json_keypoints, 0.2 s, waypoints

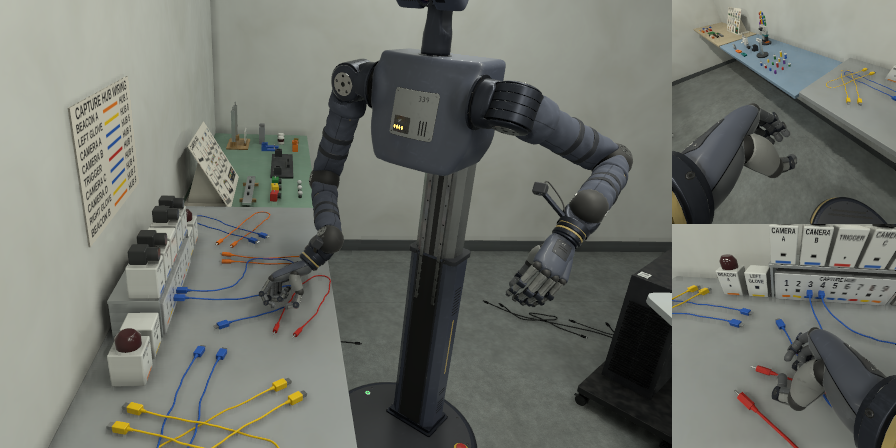R 436 -136 35, 47 31 -83, 55 -84 0, 11, tips 17 28 106, 17 66 108, 7 43 74, -10 41 66, -21 39 60. L 265 371 241, 19 -49 -85, -93 -36 0, 30, tips 15 -24 124, 21 -69 125, 4 -69 125, -12 -70 122, -27 -72 109. Base. Camera 1240 690 776, -71 -58 -40, -65 76 5
{"right": {"points": [379.0, -173.3, 134.0, 427.2, -123.2, 34.9, 444.2, -149.3, 34.9], "thumb": [16.9, 28.3, 106.1], "index": [17.4, 65.6, 107.9], "middle": [6.6, 43.1, 74.4], "ring": [-9.5, 40.6, 66.1], "little": [-21.3, 39.1, 59.6]}, "left": {"points": [242.2, 429.0, 343.9, 241.6, 361.7, 241.4, 287.8, 379.7, 241.3], "thumb": [15.1, -24.3, 124.5], "index": [20.9, -69.0, 125.1], "middle": [4.1, -68.9, 125.4], "ring": [-12.4, -69.7, 121.7], "little": [-27.3, -72.1, 109.1]}, "base": [0.0, 0.0, 0.000]}

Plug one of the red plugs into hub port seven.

{"right": {"points": [390.5, -167.2, 129.9, 438.8, -117.2, 30.9, 455.7, -143.1, 30.8], "thumb": [16.9, 27.9, 106.1], "index": [17.1, 65.7, 107.9], "middle": [6.5, 43.2, 74.5], "ring": [-9.6, 40.6, 65.4], "little": [-21.3, 39.2, 59.7]}, "left": {"points": [242.2, 429.3, 343.8, 241.5, 362.0, 241.4, 287.7, 380.1, 241.3], "thumb": [15.2, -24.3, 124.5], "index": [20.9, -68.7, 125.6], "middle": [4.1, -69.2, 125.4], "ring": [-12.4, -69.6, 121.7], "little": [-27.3, -72.0, 109.1]}, "base": [-0.1, 0.0, 0.000]}
